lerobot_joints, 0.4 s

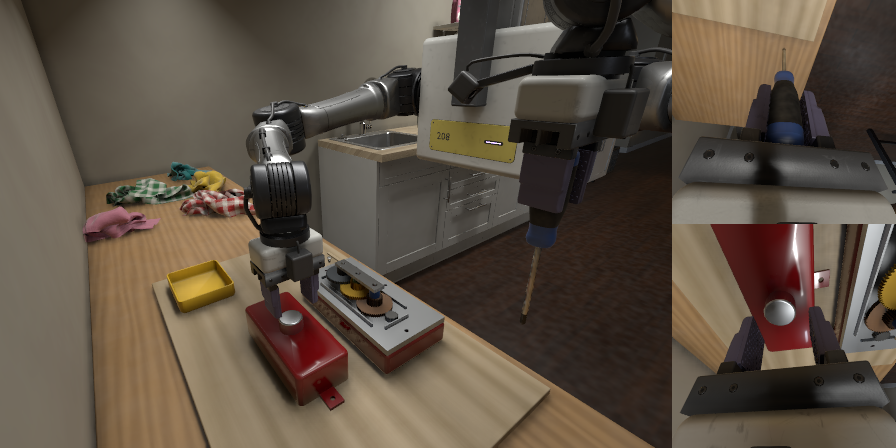R joints 81 7 -92 74 82 -85 -21, 566 39 118, 0 0 -100, -100 3 0, 51. L joints 94 65 -75 123 102 -104 149, 407 303 317, 0 0 -100, -100 3 0, 29. Torso joints 383. Base. Camera 761 436 427, -53 -75 -40, -80 59 -3
{"right_j1.pos": 81.3, "right_j2.pos": 6.9, "right_j3.pos": -91.8, "right_j4.pos": 73.7, "right_j5.pos": 82.3, "right_j6.pos": -84.9, "right_j7.pos": -20.9, "right_grip.pos": 54, "left_j1.pos": 94.2, "left_j2.pos": 64.8, "left_j3.pos": -75.1, "left_j4.pos": 123.5, "left_j5.pos": 102.1, "left_j6.pos": -104.4, "left_j7.pos": 148.7, "left_grip.pos": 31, "t1.pos": 383.0, "forward.pos": 0.0, "left.pos": 0.0, "turn_left.pos": 0.0}

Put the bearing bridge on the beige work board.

{"right_j1.pos": 83.3, "right_j2.pos": 11.4, "right_j3.pos": -92.1, "right_j4.pos": 91.1, "right_j5.pos": 83.2, "right_j6.pos": -86.8, "right_j7.pos": -8.3, "right_grip.pos": 43, "left_j1.pos": 94.4, "left_j2.pos": 64.8, "left_j3.pos": -75.1, "left_j4.pos": 123.4, "left_j5.pos": 102.3, "left_j6.pos": -104.6, "left_j7.pos": 148.7, "left_grip.pos": 0, "t1.pos": 381.9, "forward.pos": 0.0, "left.pos": -0.2, "turn_left.pos": 0.0}
